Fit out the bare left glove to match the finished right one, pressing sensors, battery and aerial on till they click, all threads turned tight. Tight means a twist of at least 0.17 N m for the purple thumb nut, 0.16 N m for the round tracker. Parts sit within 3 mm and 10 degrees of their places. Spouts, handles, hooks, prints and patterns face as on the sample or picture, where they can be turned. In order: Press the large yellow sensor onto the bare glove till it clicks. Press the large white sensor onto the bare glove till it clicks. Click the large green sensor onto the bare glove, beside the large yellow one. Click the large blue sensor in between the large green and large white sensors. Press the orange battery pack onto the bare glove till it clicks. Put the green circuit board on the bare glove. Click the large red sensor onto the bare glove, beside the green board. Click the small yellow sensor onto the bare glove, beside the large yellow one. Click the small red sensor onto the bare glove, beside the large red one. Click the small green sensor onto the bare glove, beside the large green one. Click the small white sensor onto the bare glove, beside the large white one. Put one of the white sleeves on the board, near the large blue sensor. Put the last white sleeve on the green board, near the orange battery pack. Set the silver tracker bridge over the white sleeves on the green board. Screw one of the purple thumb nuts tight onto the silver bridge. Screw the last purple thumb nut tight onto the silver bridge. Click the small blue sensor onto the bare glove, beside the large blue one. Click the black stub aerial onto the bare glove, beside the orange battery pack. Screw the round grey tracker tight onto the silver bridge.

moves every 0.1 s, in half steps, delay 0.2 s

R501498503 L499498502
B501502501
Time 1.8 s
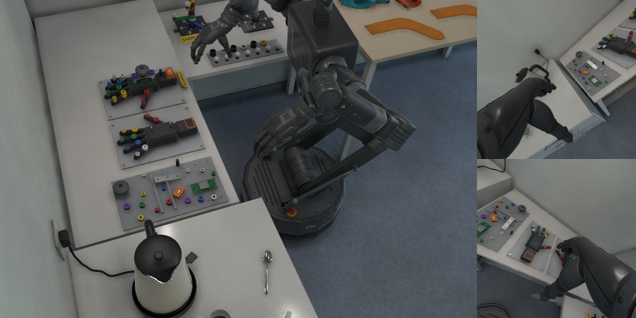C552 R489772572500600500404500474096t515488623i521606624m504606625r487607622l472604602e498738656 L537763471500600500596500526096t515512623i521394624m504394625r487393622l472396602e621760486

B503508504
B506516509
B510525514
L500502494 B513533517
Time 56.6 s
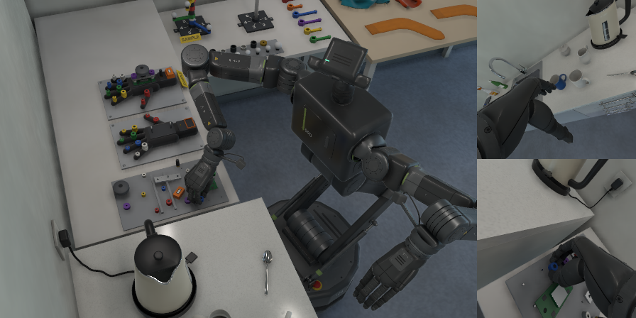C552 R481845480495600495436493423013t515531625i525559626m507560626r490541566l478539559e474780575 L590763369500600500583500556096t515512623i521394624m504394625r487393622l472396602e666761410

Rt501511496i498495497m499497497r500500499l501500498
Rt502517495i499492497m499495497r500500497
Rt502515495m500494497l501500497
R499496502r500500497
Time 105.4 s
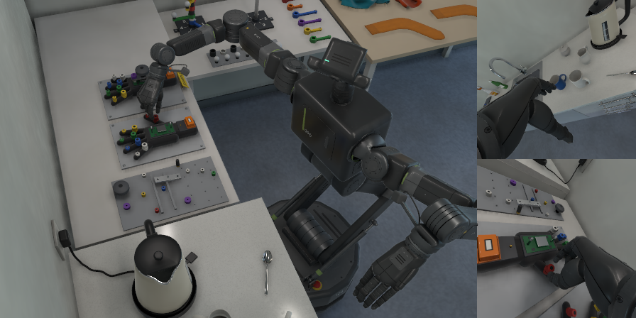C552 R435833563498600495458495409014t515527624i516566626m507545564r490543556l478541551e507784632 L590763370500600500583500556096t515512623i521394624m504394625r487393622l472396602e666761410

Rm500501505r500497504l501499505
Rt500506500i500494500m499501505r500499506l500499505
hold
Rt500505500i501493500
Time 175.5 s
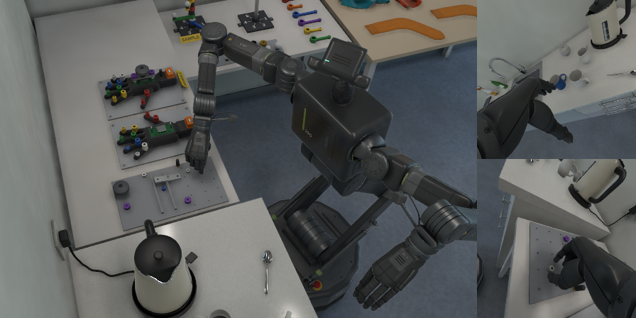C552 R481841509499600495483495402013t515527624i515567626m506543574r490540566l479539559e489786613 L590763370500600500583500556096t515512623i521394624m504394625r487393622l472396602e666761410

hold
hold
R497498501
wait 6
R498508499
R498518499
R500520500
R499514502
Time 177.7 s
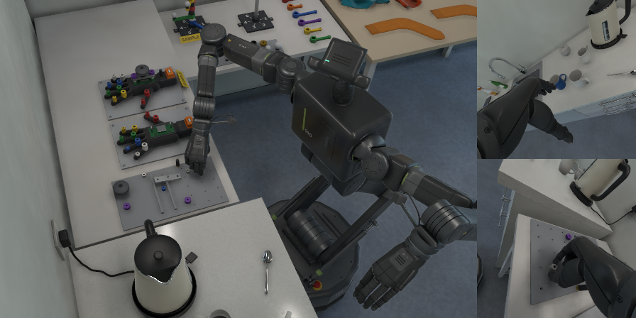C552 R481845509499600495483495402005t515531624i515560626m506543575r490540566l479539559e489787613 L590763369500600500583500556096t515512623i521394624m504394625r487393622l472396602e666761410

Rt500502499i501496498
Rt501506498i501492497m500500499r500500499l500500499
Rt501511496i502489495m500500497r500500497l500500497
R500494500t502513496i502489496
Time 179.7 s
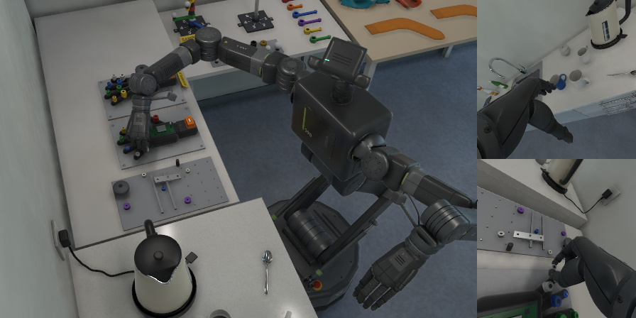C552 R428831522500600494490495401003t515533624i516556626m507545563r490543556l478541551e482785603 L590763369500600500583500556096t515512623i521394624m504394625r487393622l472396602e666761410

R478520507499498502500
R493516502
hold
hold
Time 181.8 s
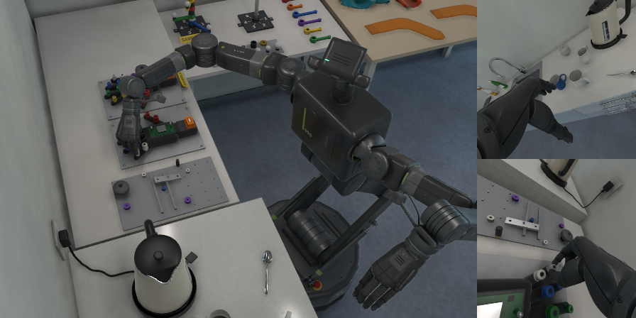C552 R423837523500600495492495401003t515533624i516556626m507545563r490543556l478541551e481787599 L590763369500600500583500556096t515512623i521394624m504394625r487393622l472396602e666761410

hold
hold
Rt501506499i501494498
R499496502t500499500i500499500
R499494502i500501500
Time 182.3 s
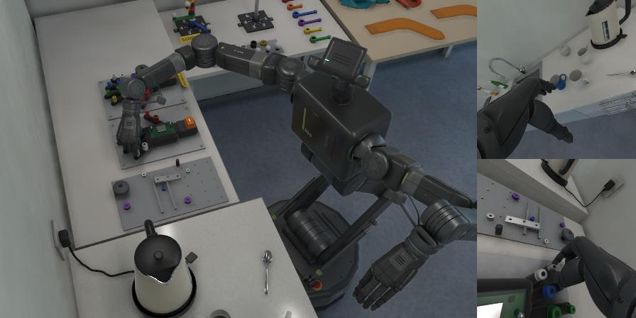C552 R423838523500600495492495401003t515533624i516557626m507545563r490543556l478541551e481788599 L590763369500600500583500556096t515512623i521394624m504394625r487393622l472396602e666761410

R499490502t500499500i500501500
R501486503t500498500i500502500
R501482503t500497500i499503500
Rt500497500i499503500
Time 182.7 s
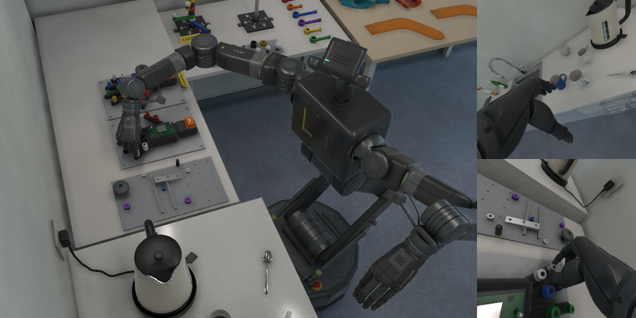C552 R423837523500600495492495401006t515531624i516558626m507545563r490543556l478541551e481787599 L590763369500600500583500556096t515512623i521394624m504394625r487393622l472396602e666761410

R500492500t500499500i499505500m500500502r500498503l501498502
Rt500501500m500499507r500498506l501498505
Rm500499505r500498506l500498505
Rm500498505r500500502
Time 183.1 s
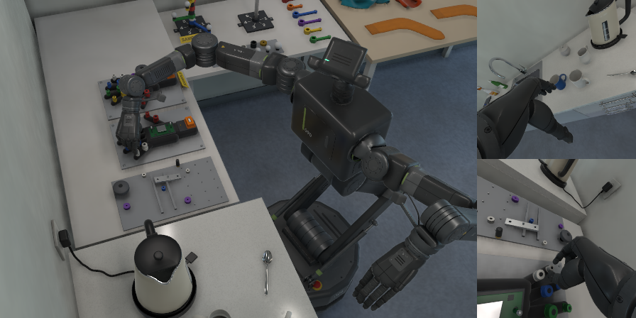C552 R423835523500600495491495401010t515528624i515563626m507544564r490541558l479540552e481787599 L590763369500600500583500556096t515512623i521394624m504394625r487393622l472396602e666761410

Rt500505500i501493499m499500506r500500505l500500504
hold
Rt500504500i501493500
Rt500504500i500496500
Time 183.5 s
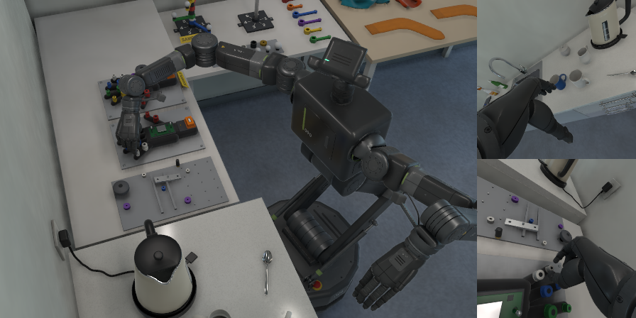C552 R423835523500600495491495401005t515532624i516561626m506543572r491540564l478539558e481787599 L590763369500600500583500556096t515512623i521394624m504394625r487393622l472396602e666761410

Rt500504500i501495500
Rt500504500i501495500
Rt500504500i501495500
Rt500504500
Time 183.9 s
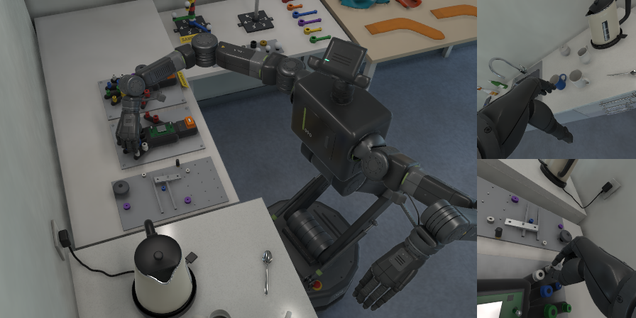C552 R423835523500600495492495401000t515537624i517555626m506543574r490540566l478539559e481787599 L590763369500600500583500556096t515512623i521394624m504394625r487393622l472396602e666761410

R499504502t500504500i500498499
R499510502t500503499i500496499
R500518500t500505498i500495498m500500498r500500498l500500498
R500526500t500509498i501493498
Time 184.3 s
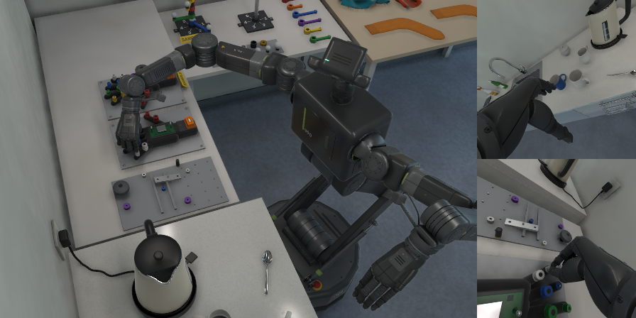C552 R423835523500600494491494401000t515539625i517551625m506543574r490540566l478539559e481787599 L590763369500600500583500556096t515512623i521394624m504394625r487393622l472396602e666761410

R499534502t501514496i502488496m501500497r500500497l501500497
R499540502m501500497r500500497
R500542500t501511496i502490496m500500497l501501498
Rt501503499i501498499m500500497r499500497l500501498
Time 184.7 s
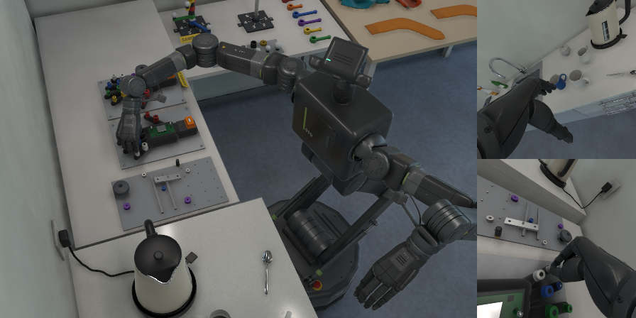C552 R423835523498600493491493401000t515541625i517550625m506544571r491540563l479539557e481788600 L591763370500600500583500556096t515512623i521394624m504394625r487393622l472396602e666761409

R498542499t501502500i500499500m500500501r499501500l500501500
R499542502t501505499i500497499r500500502l500500502
R499536502t501509498i501494498
R499526502t501514495i502488495m500500498r500501498l500500499
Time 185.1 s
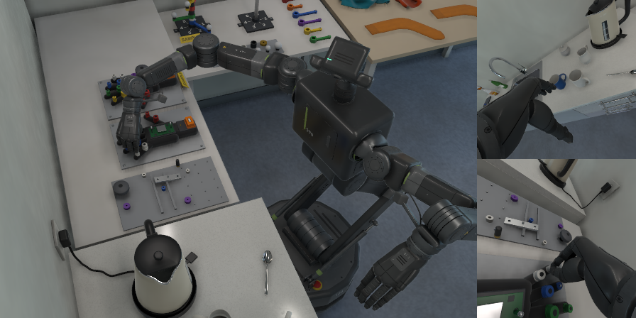C552 R423835523498600493491493401000t515540625i517551625m506543569r490541562l479540555e481788599 L591763370500600500583500555096t515512623i521394624m504394625r487393622l472396602e665761409

R500514500m500500497r500500497e499494502
R500504500m500500497r500500497l500501498
R500498500m500500497r500500497l501501498
Rt502513496m500500497l500501498
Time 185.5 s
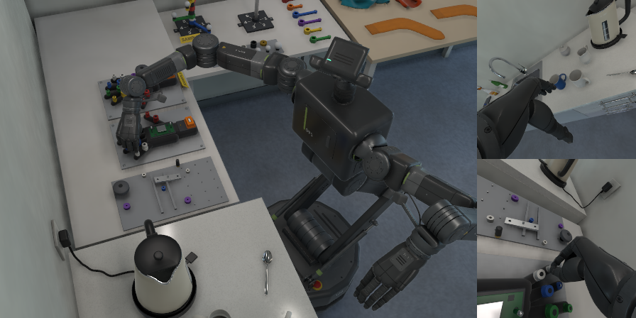C552 R423835523499600494491494401000t515541624i517551625m507544568r490541561l478540555e481787599 L590763370500600500583500556096t515512623i521394624m504394625r487393622l472396602e665761410

Rm500500497r500501497l500501498
Rm500501498l500501498
hold
Rm500501499r499501499
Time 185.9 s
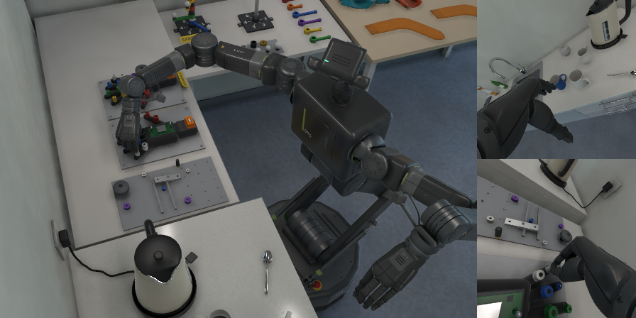C552 R423835523500600495492495401000t514541624i517551625m507544564r490541557l478542552e481787599 L590763369500600500583500556096t515512623i521394624m504394625r487393622l472396602e666761410

hold
Rr500501499
R500502500
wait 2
Rt502510496i502490496m500500501r500500501
Rt501501498i500499499m500499505r500500503l500499501
R499500502t501491500i499509500m500498508r500498508l501498504
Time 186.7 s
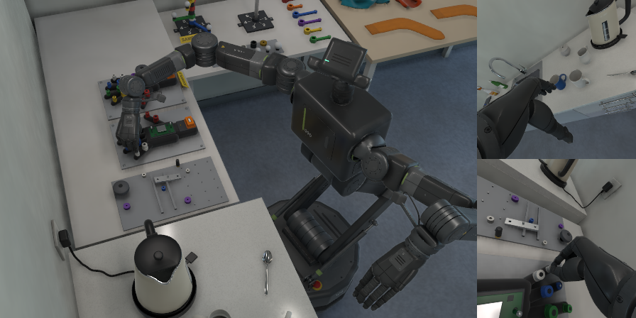C552 R423835523500600495491495401000t514542624i517551625m507545563r490543556l478542551e481787599 L590763370500600500583500556096t515512623i521394624m504394625r487393622l472396602e666761410

Rt501488500i498513500m500500506r500499506l501498505
Rt501489501m500501504l500499503
Ri499506500m500500502r500500502l500500502
Rm500500502l500500502
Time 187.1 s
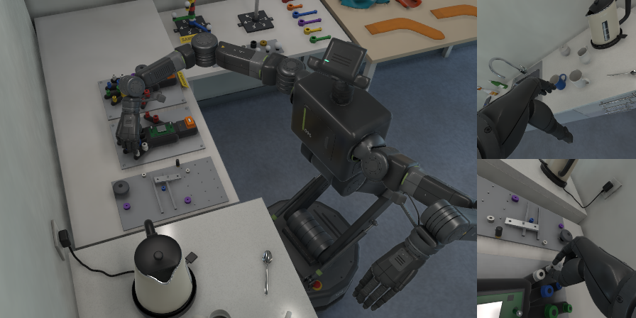C552 R423835523500600495492495400007t515531624i515563625m507544571r490541563l479540556e481787599 L590763369500600500583500556096t515512623i521394624m504394625r487393622l472396602e666761410

Rr500500502
R502500501m500500502r500499502l500500502
R502506501
R502510501
R500512500l501499501
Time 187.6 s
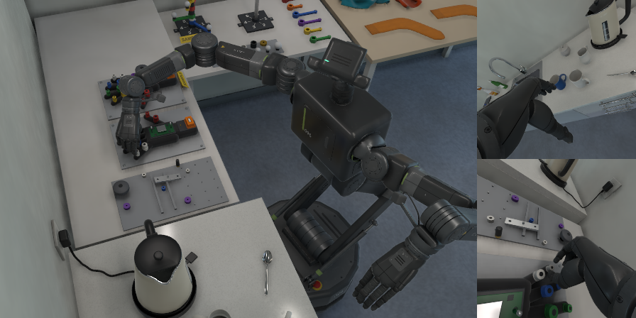C552 R423835523500600495491495401010t515529624i515564625m507544574r490541566l478540558e481787600 L590763369500600500583500556096t515512623i521394624m504394625r487393622l472396602e666761410

R500510500
hold
hold
hold
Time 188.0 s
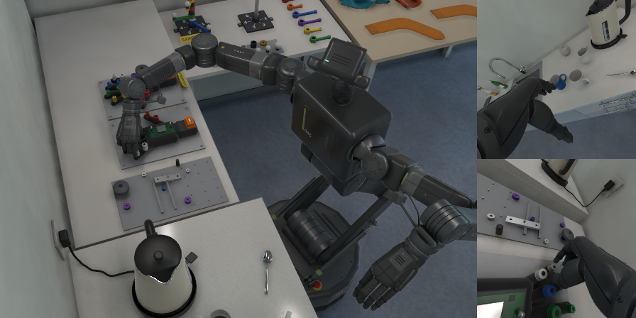C552 R423838523500600495492495401011t515529624i515565625m507544574r490540566l479539560e481788599 L590763369500600500583500556096t515512623i521394624m504394625r487393622l472396602e666761410

hold
hold
hold
R500496500
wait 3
Rt499503500i500498500
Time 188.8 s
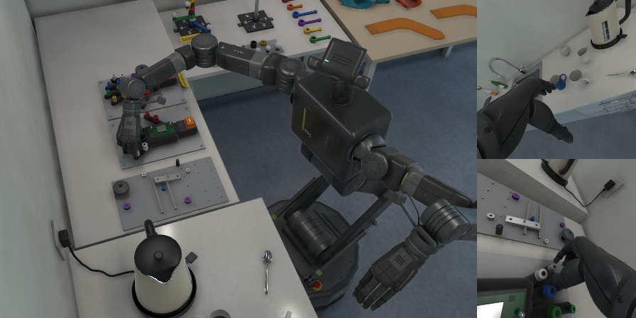C552 R423838523500600495491495401011t515529624i515565625m507544574r490540566l479539560e481787599 L590763369500600500583500556096t515512623i521394624m504394625r487393622l472396602e666761410

Rt500505500i501496500
Rt500505500i501496500
Rt500505500i500496500
Rt500500499i500496500
Rt500499499i500496500
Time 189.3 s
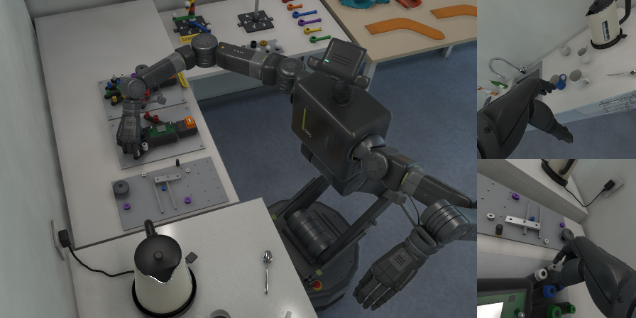C552 R423838523500600495492495401005t515533625i516560625m507544574r490540566l479539560e481787599 L590763370500600500583500556096t515512623i521394624m504394625r487393622l472396602e666761410

Rt500503499i500499499
Rt501509498i501496498m500500499r500500499l500500499
R501500503t501513497i501492497m500500497r500500497l500500497
Rt501514496i501490497
Rt501512497i502490497m500500497r500500497l501500497
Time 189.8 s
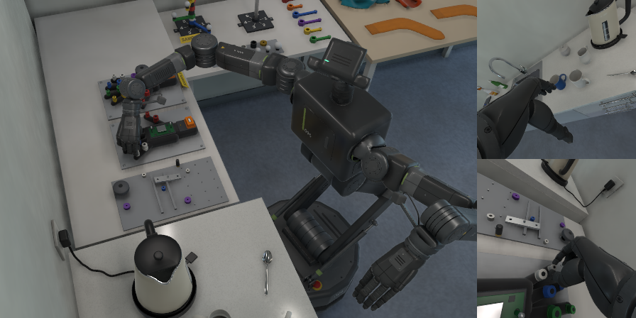C552 R423838523500600495491495401003t515534624i516558625m507544574r490540566l479539559e481787600 L590763369500600500583500556096t515512623i521394624m504394625r487393622l472396602e666761410

R500496500m500500497r500500497
R500494500m500500497r500500497l501501498
Rm500500497r500500497l500500498
hold
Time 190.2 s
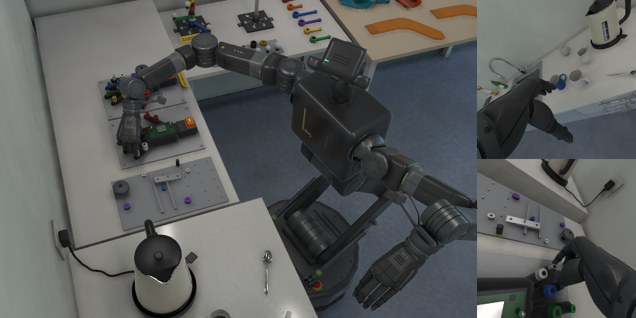C552 R423838523500600495491495401002t515535624i516558625m507544570r491540562l480539555e481787600 L590763370500600500583500556096t515512623i521394624m504394625r487393622l472396602e666761410

Rm500500497r499500497l500500498
hold
Rm500500497r500501498
Rt502511496m500500497l500501499
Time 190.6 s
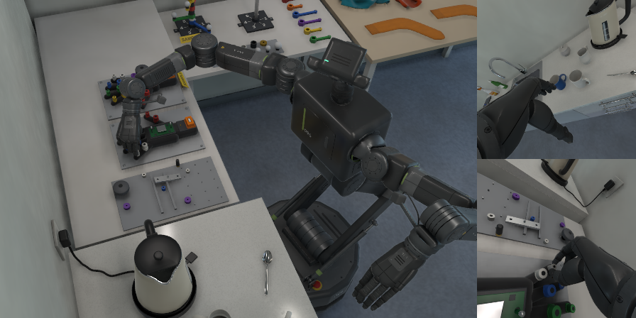C552 R423837523500600495491495401002t515535624i516558625m507544566r490540558l479540553e481787600 L590763370500600500583500556096t515512623i521394624m504394625r487393622l472396602e666761410

hold
Rt501506498i501495498m500501500
R500498500t499500500i499500500m500500502r500499500l500499501
Rt500499500i500501500
R502498501t500499500i500502500
